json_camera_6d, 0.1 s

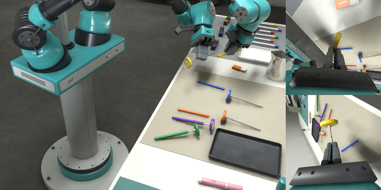R 229 -151 1253, -9 97 -22, -31 19 93, 3. L 353 -179 1299, -34 69 64, 44 72 -54, 8. Camera 750, 1 -80 -59
{"right": {"position": [0.229, -0.151, 1.253], "rotation": [-0.945, -0.149, -0.290, -0.315, 0.185, 0.931], "gripper": 0.003}, "left": {"position": [0.353, -0.179, 1.299], "rotation": [0.833, -0.100, 0.544, 0.439, 0.718, -0.540], "gripper": 0.008}}

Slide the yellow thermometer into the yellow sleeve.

{"right": {"position": [0.233, -0.144, 1.260], "rotation": [-0.941, -0.187, -0.283, -0.317, 0.188, 0.930], "gripper": 0.000}, "left": {"position": [0.353, -0.179, 1.299], "rotation": [0.833, -0.100, 0.544, 0.439, 0.718, -0.540], "gripper": 0.000}}
